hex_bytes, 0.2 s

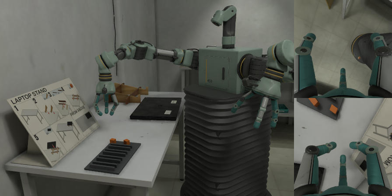R -210 372 1132, -5 99 -10, -92 -1 40, 39, tips 0 -28 146, 24 14 146, -24 14 147. L 364 325 837, -34 94 -3, -62 -20 76, 142, tips 0 82 147, 70 -41 147, -71 -41 146. Base. Camera 1245, -1 27 96, 100 5 0

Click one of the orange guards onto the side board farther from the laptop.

95E6D992680484A80FB9D800800800800800800800800800800800800800800800000800800800800800800800800800800800800
